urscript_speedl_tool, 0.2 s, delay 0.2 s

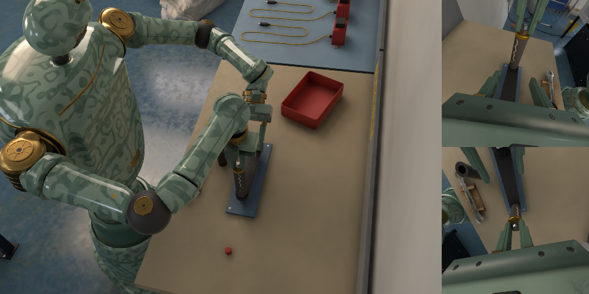R -52 925 664, 0 100 1, 96 0 -26, 16. L -27 974 765, -21 58 -79, -97 0 26, 61. Base. Camera 1955, -8 78 61, 99 11 0

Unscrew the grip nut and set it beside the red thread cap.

speedl(in_tool([0.000, 0.000, 0.000, -0.03, -0.01, -1.53]), a=5) # right
rq_move(255) # right
speedl(in_tool([0.000, 0.000, 0.000, 0.00, 0.00, 0.00]), a=5) # left
rq_move(114) # left
set_base([0.000, 0.000, 0.00])
